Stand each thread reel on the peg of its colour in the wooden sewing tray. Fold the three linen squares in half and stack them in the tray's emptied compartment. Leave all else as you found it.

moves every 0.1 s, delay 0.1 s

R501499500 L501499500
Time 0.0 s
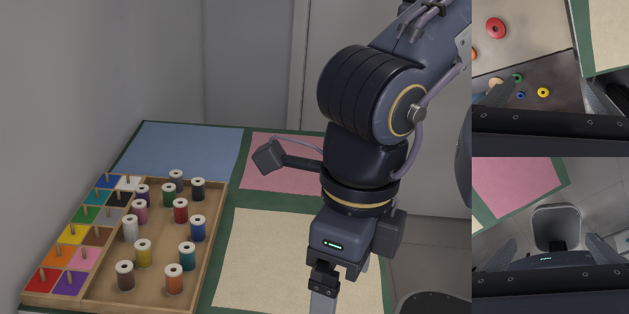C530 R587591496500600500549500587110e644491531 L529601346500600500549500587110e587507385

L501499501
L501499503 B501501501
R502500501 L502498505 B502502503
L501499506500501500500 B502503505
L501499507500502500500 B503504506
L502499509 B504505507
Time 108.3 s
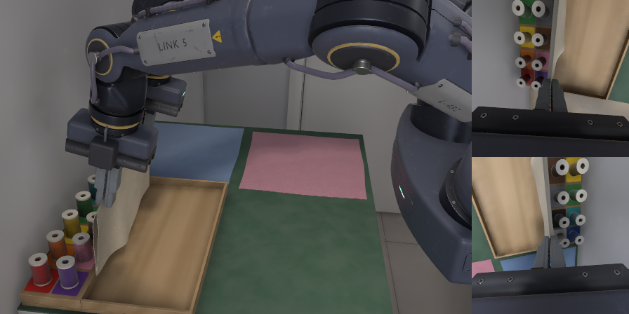C530 R459609444478597503403478513002e536529483 L454609401478597503597522486002e530528359

R496506501 L496506501
R500506501501500502500 L500506501500500502500
R502506501 L502506500
R503505500500500501500 L503505500501500502500
R505506500500500501500 L505505500
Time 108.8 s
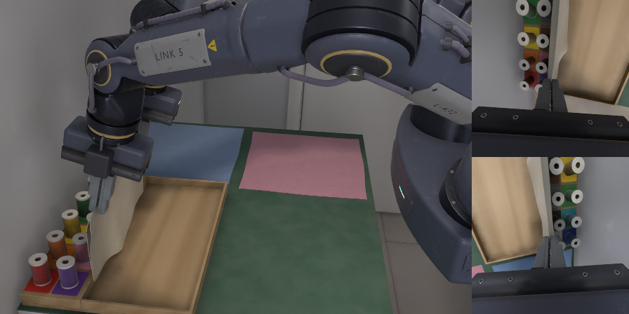C530 R457613444474597504404474513002e535531482 L451613402474597503596526486002e529530360

R506506500500500502500 L506505500
R508505500500500502500 L508505500500500502500
R508505500500500502500 L508505500
R509505500500500502500 L509506499500500502500
R510506499500500503500 L509506499500500503500
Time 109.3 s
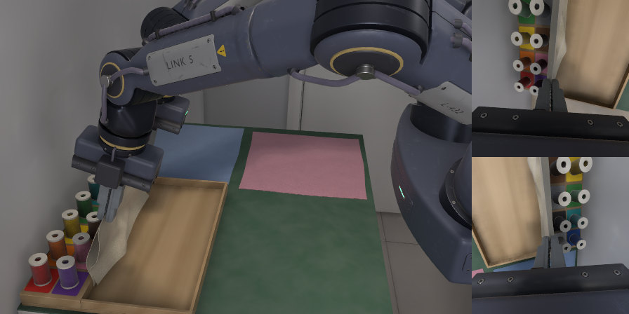C530 R460616443472596504405472513002e536529482 L454616401472596504595529487002e530529358

R510505499500500503500 L510505499500500503500
R509505500501500503500 L510505499500500503500
R506503500
hold
hold
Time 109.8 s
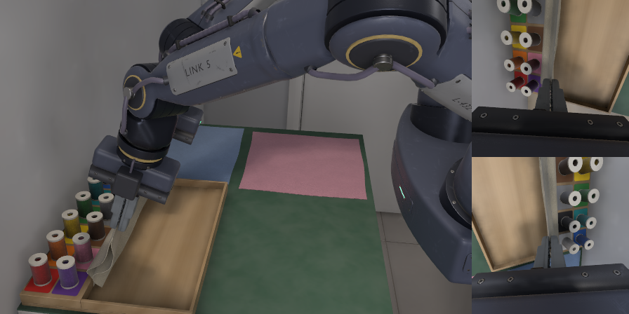C530 R464619443468595504406467513002e538526481 L458619401468595504594533487002e532526356

hold
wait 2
L502498501
R501498501
hold
hold
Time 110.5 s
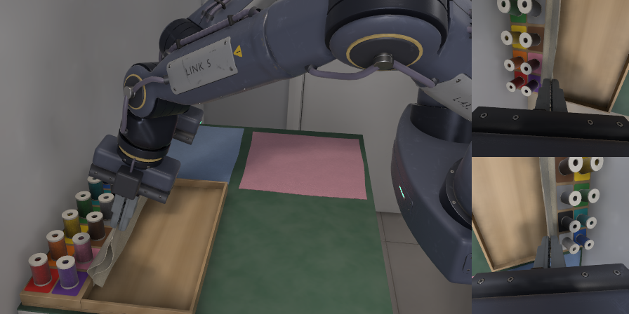C530 R464619443468595505406467513002e538526481 L458619401468595504594533487002e532526356

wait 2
R506497500500500501500 L505497500500500501500e502500496
R510496500500500502500 L509495500501500502500
R512495500500500503500e506491503 L512495499501500503500
R512496499500500503500 L512497499500500503500
R511498499500500503500 L511498499500500503500
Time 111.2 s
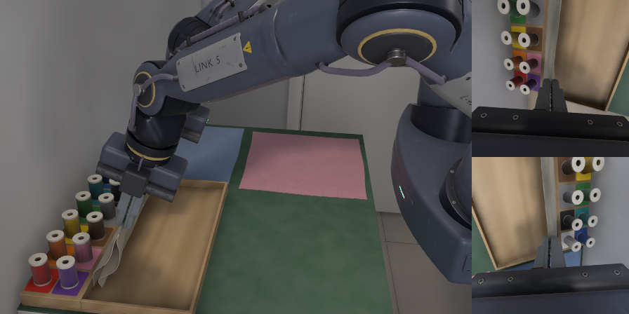C530 R467618443465594504407465512002e540522482 L461618401465594505593535487002e535524355

R511500499500500503500 L511499499500500503500
R512500500501500503500 L512500499500499503500
R511500500501500503500 L511501499500500503500
R508500500 L507500500500500502500
R503500500500500501500 L503499500
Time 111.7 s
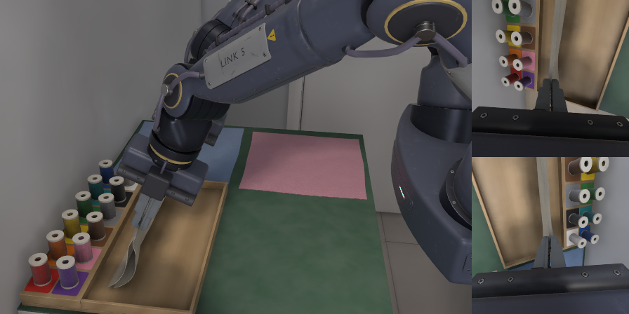C530 R472618442460592505409460512002e544518480 L466618400460592505591540487002e539520354

hold
hold
hold
hold
R501502501500500501500 L501502501500500502500
R501505501500500503500 L501506501501500503500
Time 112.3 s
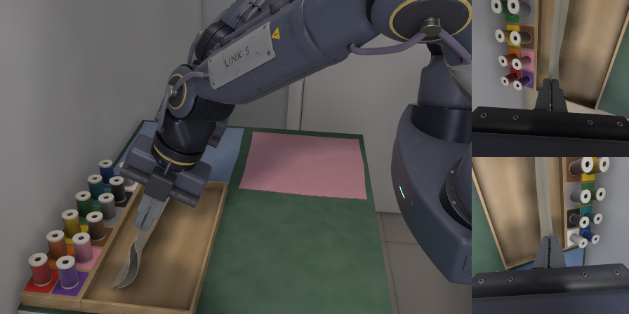C530 R473618442460591505409459512002e545517480 L467618400460591505591540487002e539519354

R501507501501500503500 L501507501501500503500
R501506500501500503500 L501506500500500503500
R502506500500500503500 L501506500500500503500
R503506501500500503500 L503507500500500503500
R503506501500500503500 L504506501500500503500
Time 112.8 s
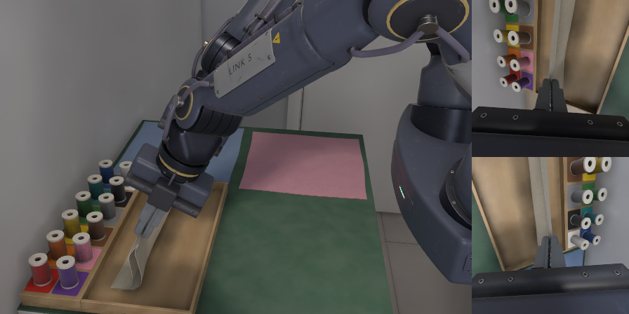C530 R473622442455589506412455512002e545518476 L467622399455589506588545488002e538519355

R504506500500500503500 L504505500500500503500
R504506501501500503500 L504505500501500503500
R504505501501500503500 L504505500501500503500
hold
R502500501 L502500501
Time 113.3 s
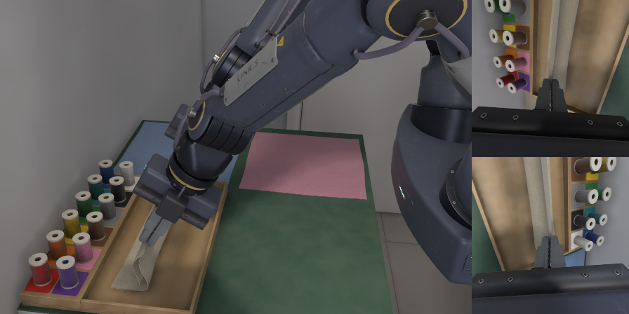C530 R474625442451587507414450511002e546517471 L468625399451587507586550488002e538519357

hold
hold
hold
R506502500500500501500 L506502500500500501500
R511506499500500502500 L511505499500500502500
R513507499500500503500 L513507498500500502500
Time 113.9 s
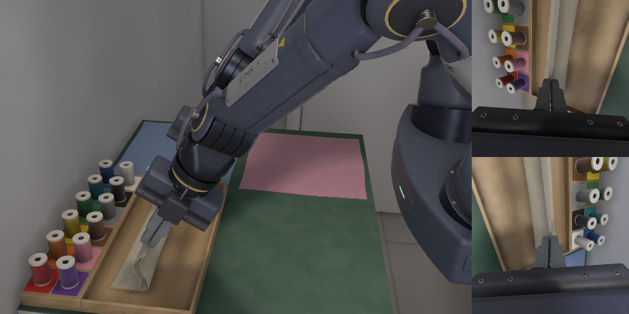C530 R475626442450586507414450511002e547517470 L469626399450586507586550488002e538519357

R513507499 L513507499500499502500
R513507499501500502500 L513507499500499502500
R512507499 L512507499500500502500
R512508499500500502500 L512508498500500502500
R511508500500500502500 L511508500500500502500
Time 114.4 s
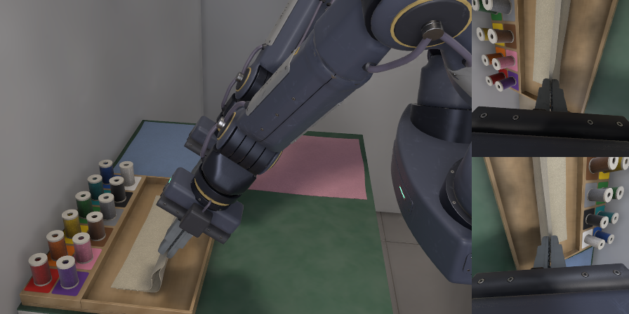C530 R481630440447584507416447511002e551516460 L476630398447585507584553489002e538521354

R511508499500500502500 L510508499500500502500
R510508499500500502500 L510508500500500502500
R509507500 L509507500500500502500
R507506500500500502500 L507506500500500502500
R506506500 L506506500
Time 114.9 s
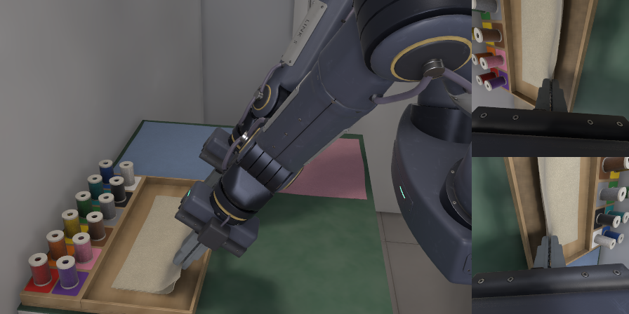C530 R486635440444583507418444511002e557518449 L481635398444583507582556489002e537526349

R506506500501500501500 L506506500500500501500
R504504501
R502501501
L501499500
hold
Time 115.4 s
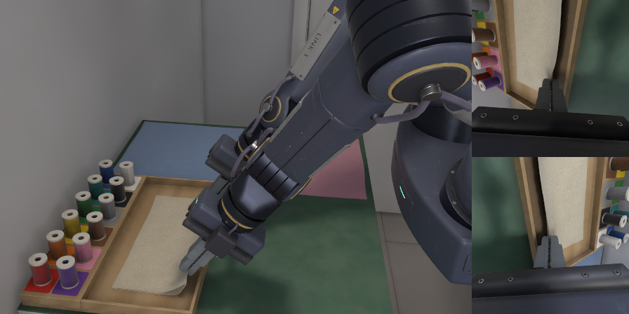C530 R488637440443582508419443510002e560521442 L482637398443582507581557489002e536529347

hold
hold
R501499501499500501511 L501499501500500500511
hold
R502500501500500500500
R501499501
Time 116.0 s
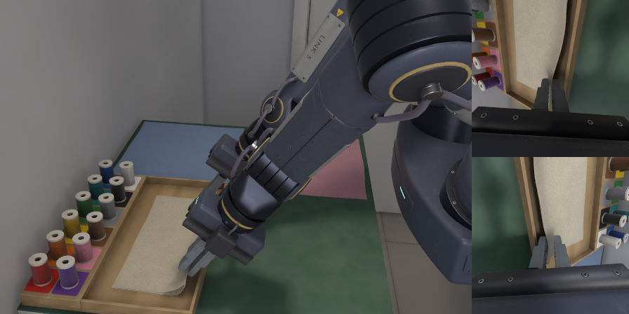C530 R488637440443582507419442511013e562522440 L483637397443582507581557489012e536529347

hold
hold
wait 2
R503496500 L503495500
R505492500 L506492500
R507490501 L507490500
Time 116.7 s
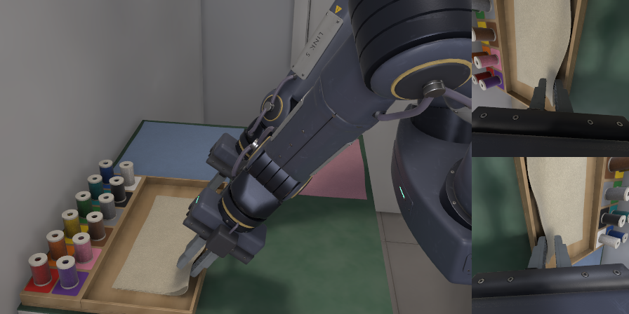C530 R489636439443582507419443511013e562520442 L483636397443582507581557489013e537528347

R507490500 L506490500
R506491500 L505490500
R506490500500500500503 L506490501500500500503
R508488500499500497500 L508487500500500497500
R510486500499500493507 L510485500499500494507
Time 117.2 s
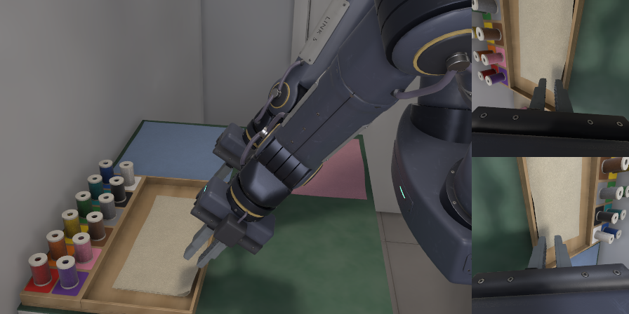C530 R492631439443582507419443510013e563516445 L486631397444582507582557489013e540523347

R510484501499501492500 L510484500498500492500
R509485500499500492500 L509485500499500492500
R507490499 L506489499
hold
hold
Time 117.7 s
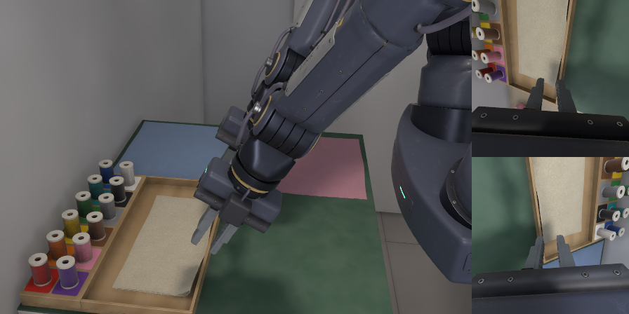C530 R496625439453588506413453511020e558509464 L490625397453588506587548488020e547512354

hold
L501499501
R501499501
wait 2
R512501517499500497504 L512501517499500496504
R523503534499500493507 L523503534499500493507
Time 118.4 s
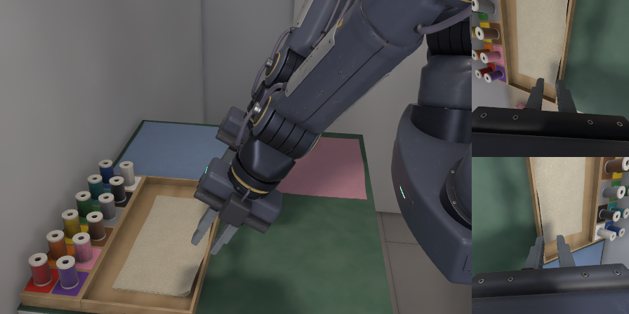C530 R497625441455589506412454512020e558508466 L491625399455589506588545488020e546511356

R527503542499500492500 L527503542499500493500
R527503541499500492511 L527503541499500492511
R527503540499500492500 L527503541499500492500
R527503540499500492503 L527503541499500492504
R527503540499500492500 L527503540499501492500
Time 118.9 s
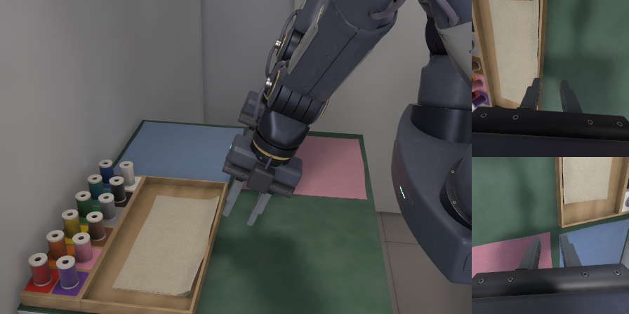C530 R510627460467594504407467512034e559503480 L504627419467594504593534488034e540513365

R527503539499500492504 L527503538499500492504
R527504540499500492500 L527503540499500492500
R527504540499500492504 L526503540499500492504e484512528
R528503540499501492500 L527503541499500492500e484514529
R527503540499501492503 L527503539499500493503e486514530
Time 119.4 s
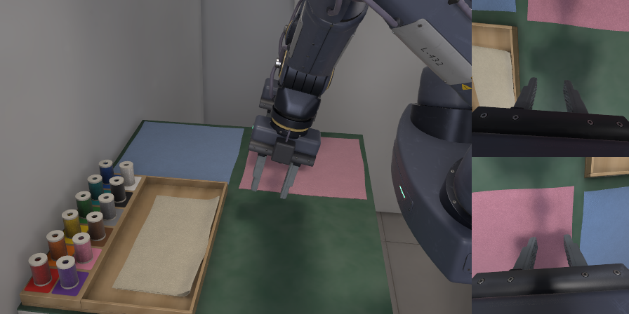C530 R525629484482598502403482513042e563501505 L519629442482598502598518487042e530518383

R527503539499500492500 L527503539499500493500
R528503540499500492504 L528503540499500492504
R526503538499500493500 L526502538499500492500
R526504537499500493500 L525503537499500492500
R520509529499500494500 L520509529500500494500
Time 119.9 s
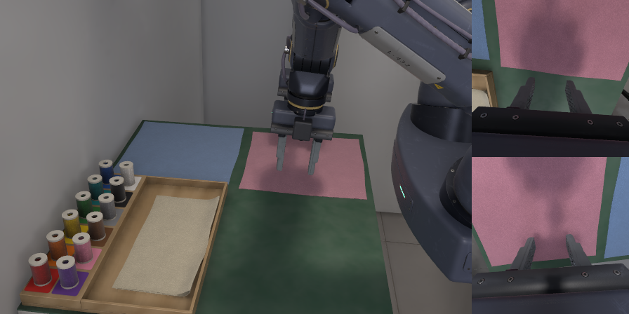C530 R537630503494600500401494513049e570502520 L531630461495600500599505487049e526524397

R513515519500500496500 L514515519500501496500
R507519509 L507519509
R503519502500500499500 L502520502e494515508
R501515499 L501516499e495512504
R501511499 L501511499
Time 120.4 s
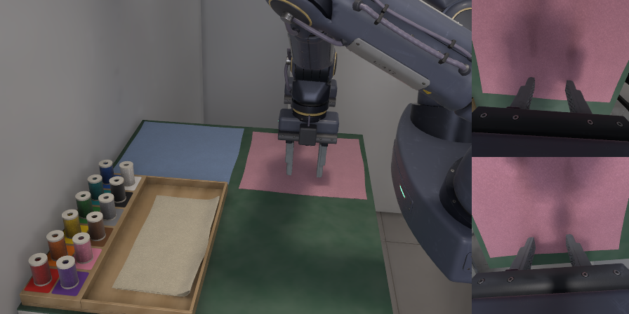C530 R542639510500600499401500513049e567507526 L536639468500600499599500486049e523532408

R501507499 L501507499
R501506499 L500506499
R501505499 L500505499
R500504499 L501505499
R501502500
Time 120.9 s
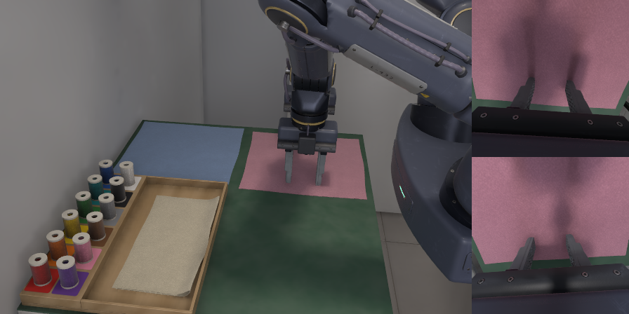C530 R542643510500600499401500513049e562510524 L536643468500600500599500486049e522535409

R501502500
hold
hold
R501502500500500500496 L501502499500500500496
hold
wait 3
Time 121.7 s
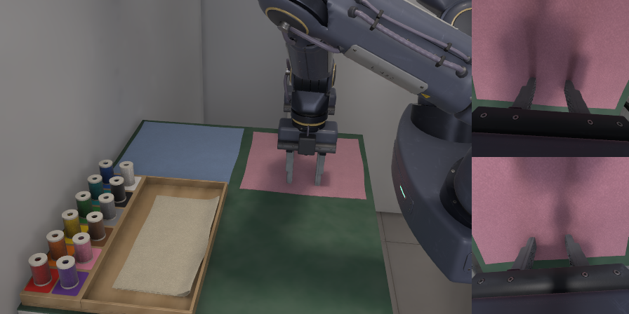C530 R542643510500600499401500513046e562510524 L536643468500600500599500486045e522535409

hold
R501502500500500500494 L501502499500499500495
hold
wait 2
R501502500500500500495 L501502499500500500494
hold
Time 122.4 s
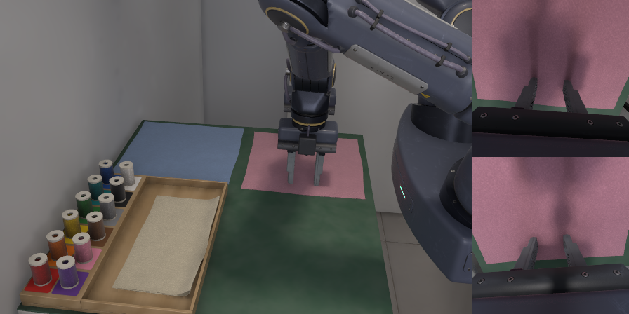C530 R542643510500600500401500513041e562510524 L536643468500600500599500487041e522535409

hold
hold
R501502499500500500494 L501502499500500500496
hold
hold
hold
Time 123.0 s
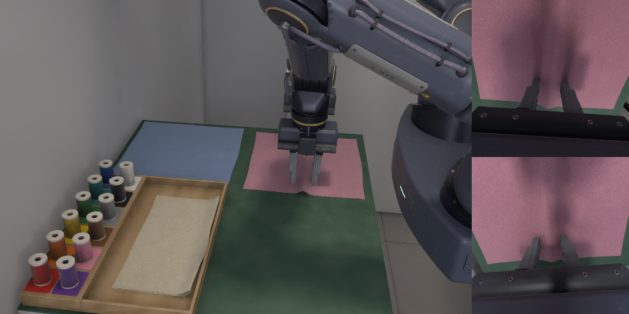C530 R542643510500600500401500513031e562510524 L536643468500600500599500487032e522535409

R501502500500500500495 L500502499500500500494
hold
hold
L501502499
R501502500500500500495 L501502499500500500495
hold
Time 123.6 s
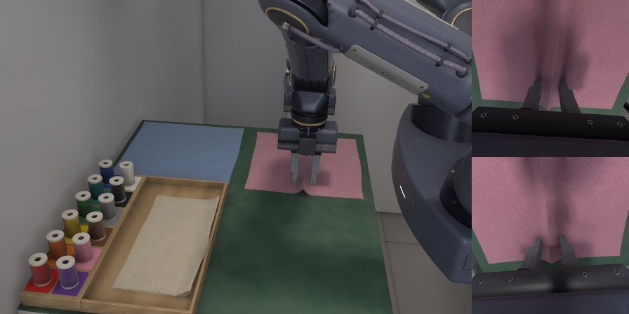C530 R542643510500600500401500514023e562510524 L536643468500600500599500487022e522535409

hold
hold
R501502499500500500495 L501502499500500500495
hold
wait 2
R500502500500500500494 L501502499500500500495
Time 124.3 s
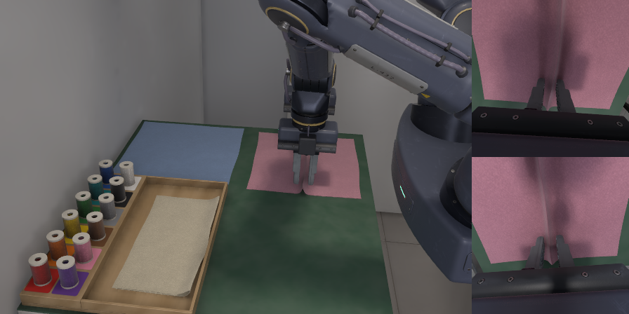C530 R542643510500600500401500514019e562510524 L536643468500600500599500487018e522535409

hold
hold
R501502499
R501502499500500500493 L500502499500500500493
R501502499500499500493 L500502499500500500493
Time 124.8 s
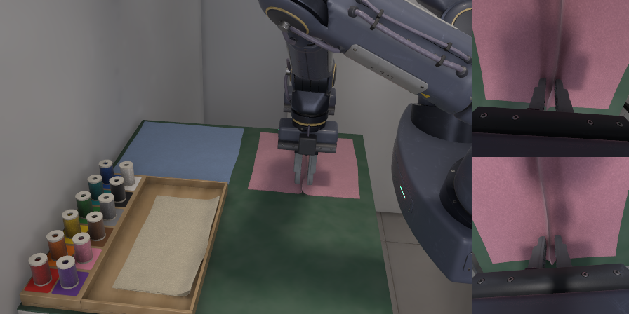C530 R542643510500600500401500514003e561510524 L536643468500600500599500487004e522535409

R501502500500500500495 L501502499500500500495
hold
hold
hold
L500502499
hold
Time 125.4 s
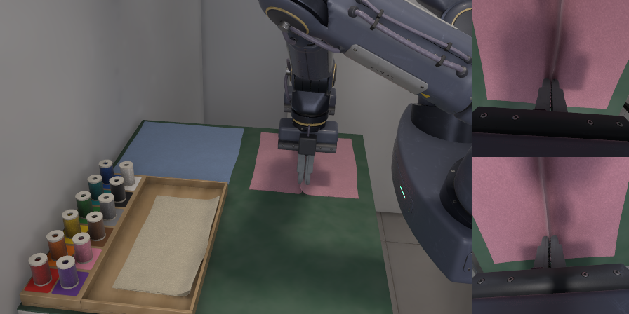C530 R542643510500600500401500514002e562510524 L536643468500600500599500487002e522535409

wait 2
R500493500 L500493499
R500484500 L500484499
R501479499 L501479499
R502478499 L502479498
R501479499 L501479499
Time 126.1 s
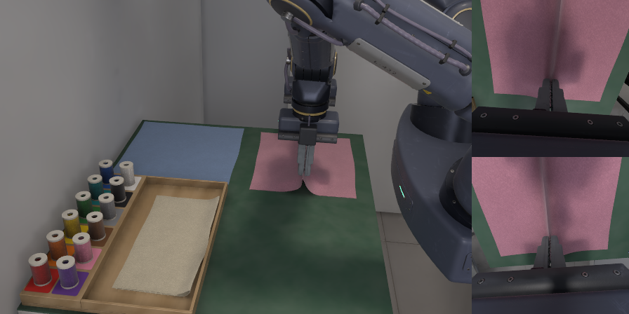C530 R542637510500600500401500514002e567507525 L536637468500600500599500487002e523532407

R500479499 L501479499
R500479500 L500478499
R501479499 L501479499e503492492
R501479499 L501479499e503493492
R500479498 L500479497e504492491
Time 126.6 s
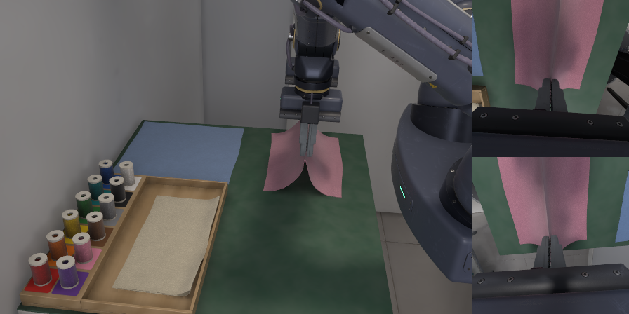C530 R542626510500600500401500514002e579501526 L536626468500600500599500487002e526526403

R499479495 L500479494
R499480491 L499480491
R498481486 L498482487
R497482483 L497483482
R497485478 L497485478
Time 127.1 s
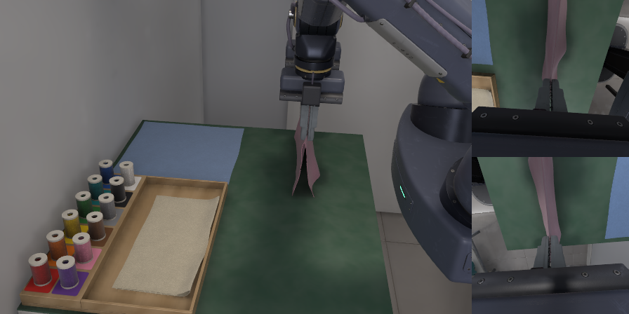C530 R541614505500600500401500514002e588496524 L535614463500600500599500487002e530519394

R496488475 L496487475
R494492469 L495492469
R493495463 L493495462e509493466
R493498460 L493498459e510494464
R494499460 L493499460499500500500e512495467
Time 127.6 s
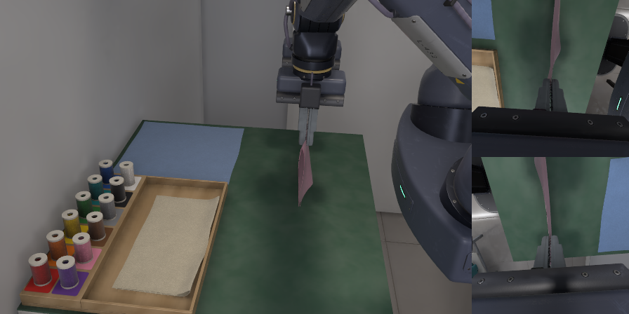C530 R537610488500600500401500514002e582496519 L532610446500600501599500487002e535514377

R494500460 L493500460
R493500461 L493500460
R493500460 L493500460
R493500460 L493499460
R493499460 L493499460
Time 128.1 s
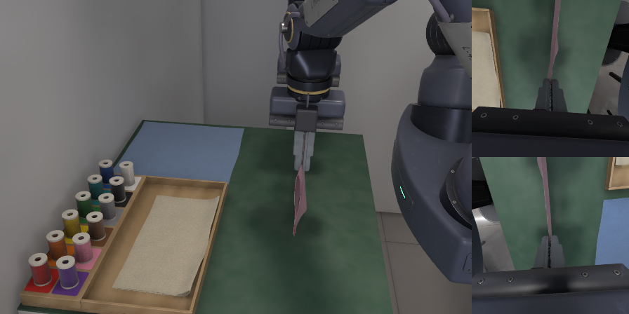C530 R534610469500600500401500514002e573497512 L528610426500600500599500487002e543511363

R493499460 L493499460
R493500461 L494500461e523496476
R493500462 L493500461e523497478
R491500464 L490500464e519497483
R488501470 L488500469e513499488
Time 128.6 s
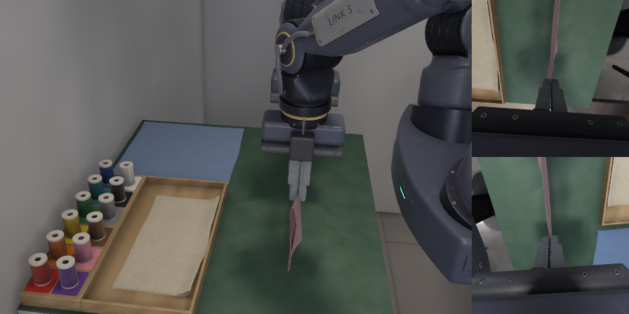C530 R530610447500600500401500514002e563501499 L524611405500600500599500487002e555508350

R486502478 L486502477
R484503483 L483503483
R482503489 L482503489
R481503493 L481503492
R481504497 L481504496
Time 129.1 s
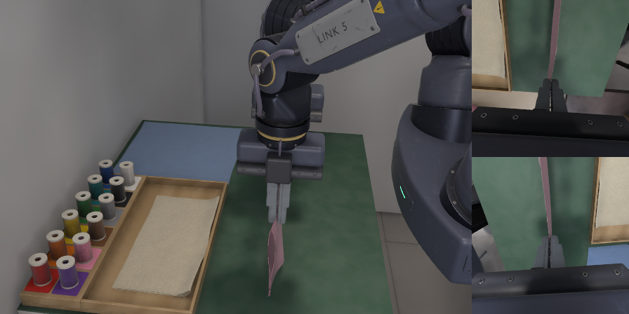C530 R520612437500600500401500514002e554507490 L514612395500600500599500487002e557510345

R481505500 L481504500500500501500
R481505503 L481504502
R481504504 L481504503
R481504504 L482504504
R481505504 L481504504
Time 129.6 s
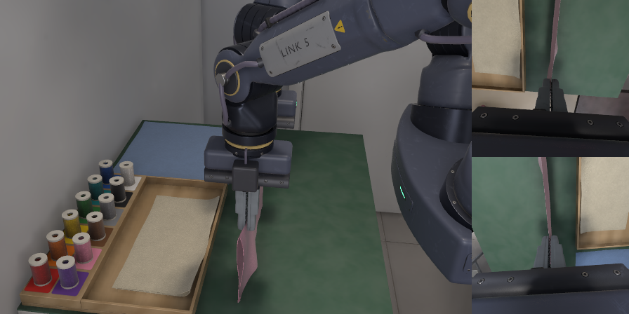C530 R509615437500600500401500514002e548512489 L503615395500600500599500487002e549516346

R482504504 L482504503
R482504503 L483504503
R483504504 L483504503
R483504504 L482504504e486514502
R483503503 L483503503
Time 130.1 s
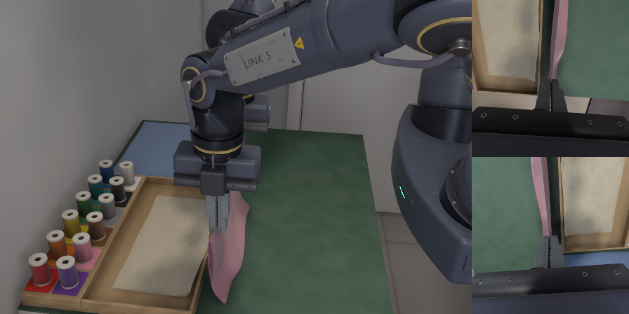C530 R500617439500600500401500514002e545516488 L494617396500600500599500487002e543520347

R484503503 L484503503
R484503503 L484503503
R485504503 L485503503
R491502502 L491501502
hold
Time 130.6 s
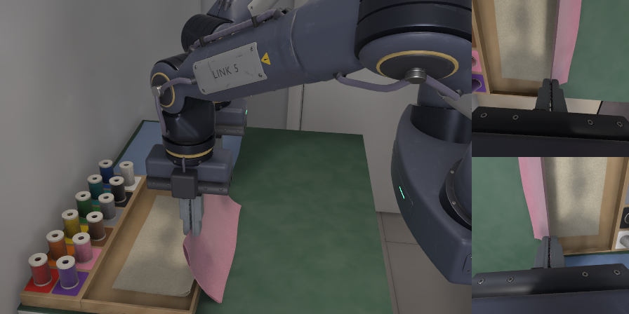C530 R491619440500600500401500514002e541522487 L485619398500600500599500487002e537526349

hold
hold
R501499501
R500500501 L500500501
R495502502 L494503502
R489505503 L489505502500500499500
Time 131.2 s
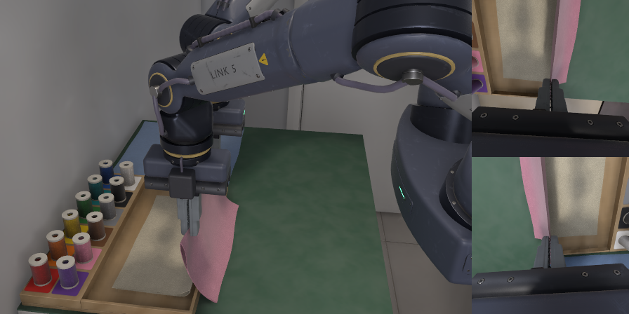C530 R491619440500600500401500514002e540522487 L485619398500600500599500487002e537526349

R486507503500500499500 L486507502
R486507503 L486507502
R486507503 L486506503499500500500
R487507503499500499500 L487506503499500499500
R487508503 L488507502
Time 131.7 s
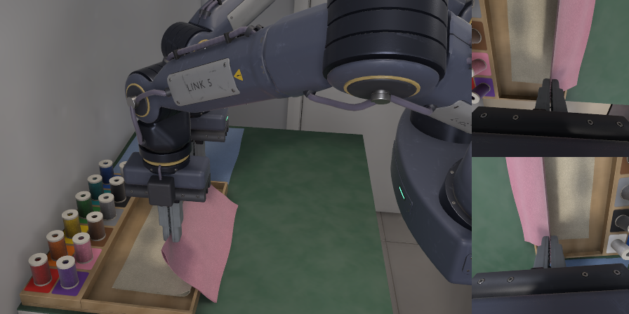C530 R483623441501600500401501514002e536529486 L477623399501600500599499487002e531532352

R488508503500500499500 L488508502500500499500
R489508502500500499500 L488508502500500499500
R489507503500500498500 L488508502500500498500
R489507503 L489507503499500498500
R490507502500500499500 L490506502
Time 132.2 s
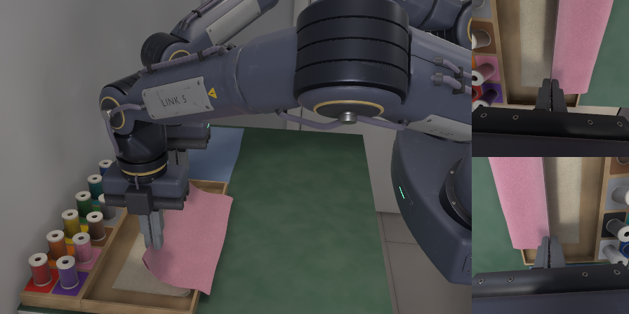C530 R476628442505600499401505514002e532539484 L470628400505600500599495487002e525540357

R491507502500500499500 L491506502499500499500
R491506502499500498500 L492506502500500498500
R491506503499500498500 L492506502500500498500
R492507502 L492506502
R494506502500500499500 L493506502499500499500
